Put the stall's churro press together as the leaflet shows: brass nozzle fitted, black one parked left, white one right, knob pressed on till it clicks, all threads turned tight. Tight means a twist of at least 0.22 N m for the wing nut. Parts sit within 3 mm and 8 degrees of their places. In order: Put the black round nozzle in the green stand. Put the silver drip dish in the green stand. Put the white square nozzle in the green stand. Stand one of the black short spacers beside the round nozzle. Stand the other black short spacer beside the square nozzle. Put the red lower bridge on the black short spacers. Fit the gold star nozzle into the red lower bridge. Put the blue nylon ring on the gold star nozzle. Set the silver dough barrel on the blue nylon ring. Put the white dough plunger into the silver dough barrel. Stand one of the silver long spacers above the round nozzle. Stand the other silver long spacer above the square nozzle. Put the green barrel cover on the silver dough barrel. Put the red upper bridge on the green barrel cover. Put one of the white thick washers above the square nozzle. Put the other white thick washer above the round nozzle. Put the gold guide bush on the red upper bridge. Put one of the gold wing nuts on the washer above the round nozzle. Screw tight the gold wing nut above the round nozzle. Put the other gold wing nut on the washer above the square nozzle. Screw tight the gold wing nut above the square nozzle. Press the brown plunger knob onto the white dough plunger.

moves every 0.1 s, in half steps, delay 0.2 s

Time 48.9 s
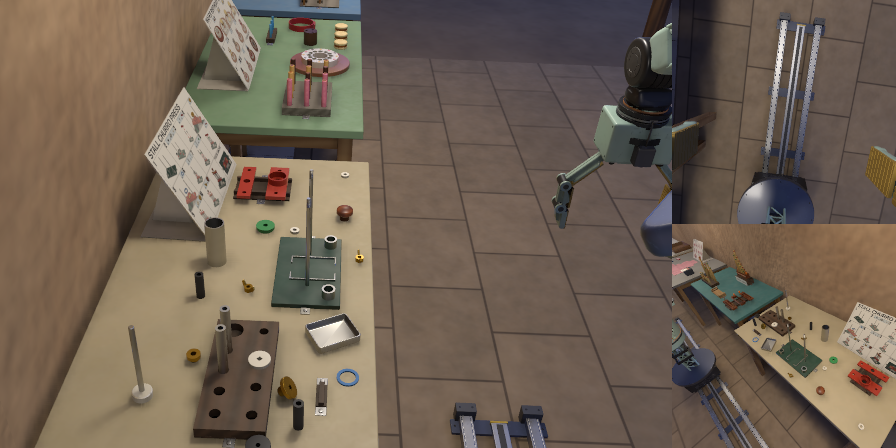C535 R640698536500600500600500497176e644552435

hold
B501500501
B503500504
B505500508
B508500513
B511500517
B515500521
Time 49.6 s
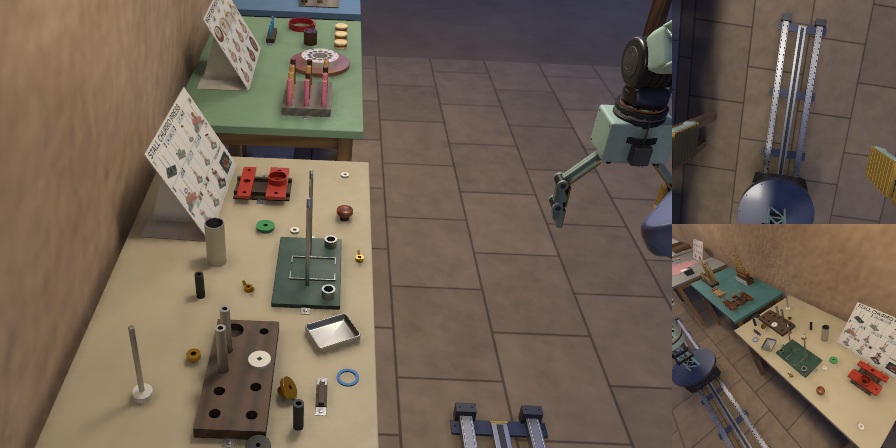C535 R637698537500600500600500498176e643552436

B518499525
B521499530
B524499534
B527497537
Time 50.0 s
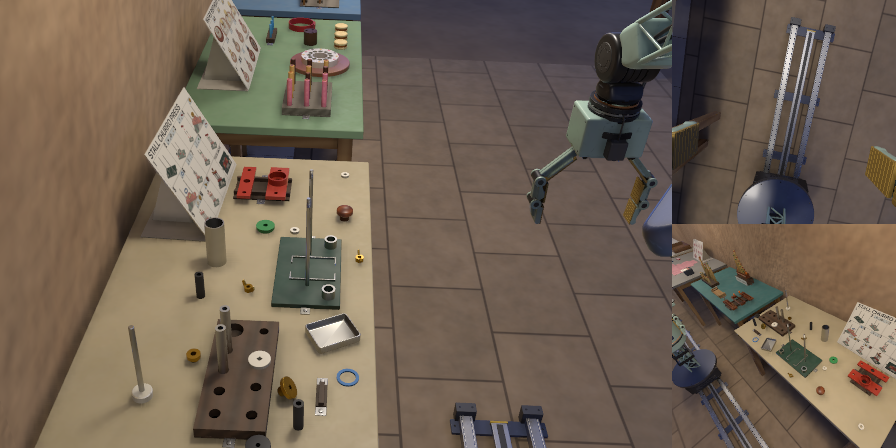C535 R626698542500600500600500504176e638552441

B531496541
B535495544
B538493548
B541491551
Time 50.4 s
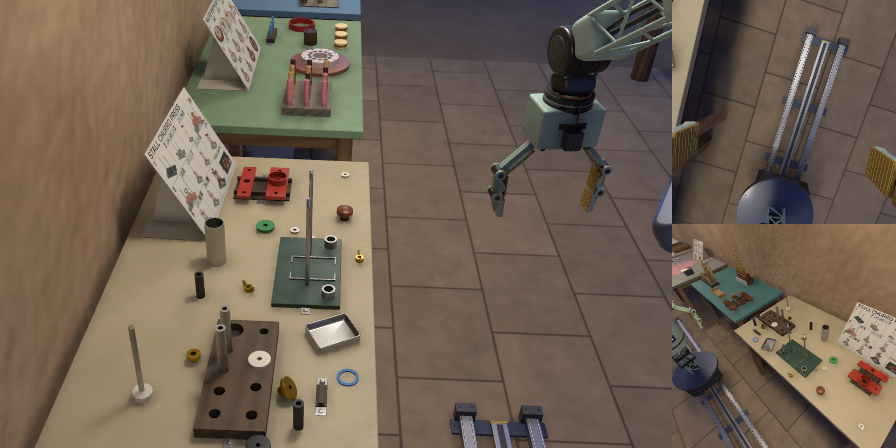C535 R607698549500600500599500515176e629552451

B545489554
B549486557
B552483559
B554479562
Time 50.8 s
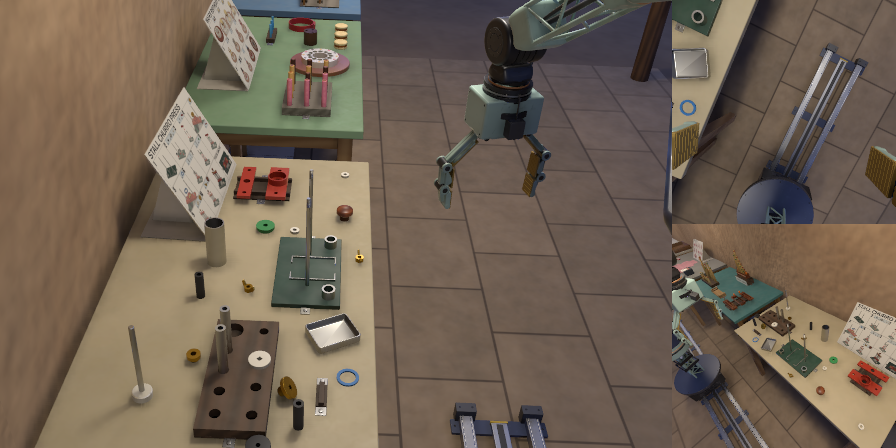C535 R580698558500600500596499529176e617552464

B556475565
B558472566
B560468568
B561463570
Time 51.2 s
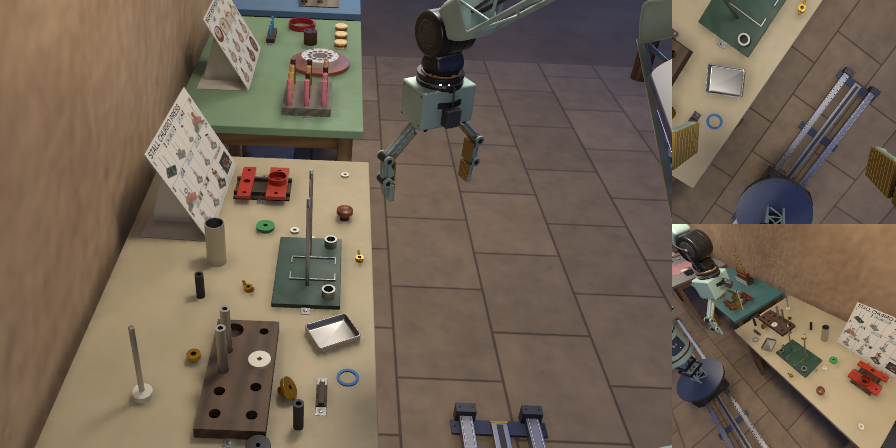C535 R550698567501600500589499546176e603552481

B561458571
B560454572
B558450573
B556447574
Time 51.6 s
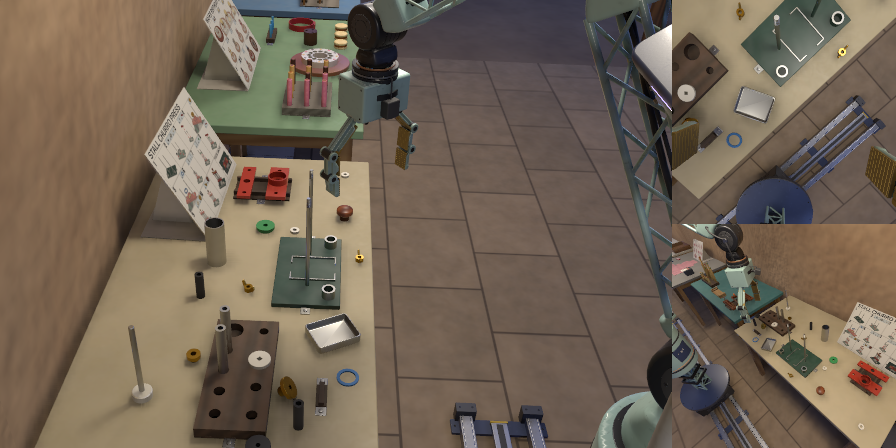C535 R520698574501600500578499563176e589552500

B554444574
B551440574
B547437574
B544436573
